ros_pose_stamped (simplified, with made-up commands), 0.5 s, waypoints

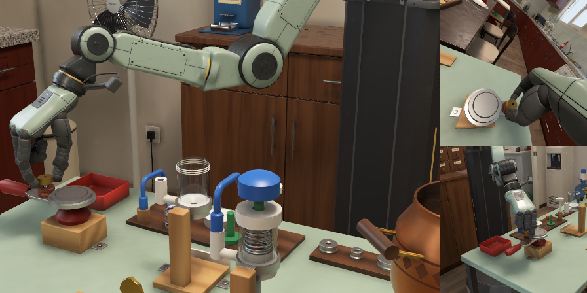R 733 -188 118, 0 0 -100, 99 -11 0, 13, tips 18 35 149, 22 80 150, 8 53 84, -14 50 75. Camera 1268 853 563, -65 -69 -33, -73 69 0
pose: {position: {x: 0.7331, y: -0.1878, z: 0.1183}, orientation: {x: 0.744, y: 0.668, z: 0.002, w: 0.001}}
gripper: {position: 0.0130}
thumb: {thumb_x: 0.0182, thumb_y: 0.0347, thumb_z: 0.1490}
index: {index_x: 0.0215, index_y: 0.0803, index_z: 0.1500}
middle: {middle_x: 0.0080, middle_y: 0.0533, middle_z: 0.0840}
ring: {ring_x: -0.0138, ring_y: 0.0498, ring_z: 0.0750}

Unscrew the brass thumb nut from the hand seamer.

pose: {position: {x: 0.7331, y: -0.1874, z: 0.1184}, orientation: {x: 0.744, y: 0.668, z: 0.002, w: 0.001}}
gripper: {position: 0.0000}
thumb: {thumb_x: 0.0153, thumb_y: 0.0564, thumb_z: 0.1438}
index: {index_x: 0.0243, index_y: 0.0600, index_z: 0.1448}
middle: {middle_x: 0.0080, middle_y: 0.0533, middle_z: 0.0841}
ring: {ring_x: -0.0138, ring_y: 0.0497, ring_z: 0.0747}
